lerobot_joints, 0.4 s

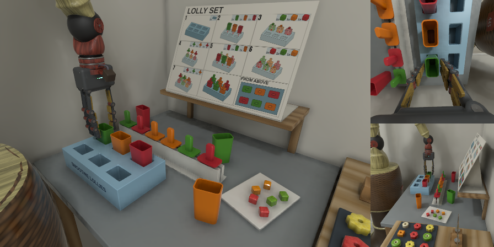R joints -16 0 44 109 -2 27 -67, 428 109 106, 0 -1 -100, -100 9 0, 47. Torso joints 247. Camera 74 -431 394, 75 51 -42, 57 -82 1
{"j1.pos": -15.7, "j2.pos": -0.3, "j3.pos": 44.1, "j4.pos": 109.1, "j5.pos": -1.6, "j6.pos": 26.9, "j7.pos": -67.5, "grip.pos": 35, "t1.pos": 247.4}

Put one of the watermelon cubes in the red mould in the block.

{"j1.pos": -9.6, "j2.pos": -4.8, "j3.pos": 41.2, "j4.pos": 111.6, "j5.pos": -1.6, "j6.pos": 31.5, "j7.pos": -76.8, "grip.pos": 18, "t1.pos": 247.4}
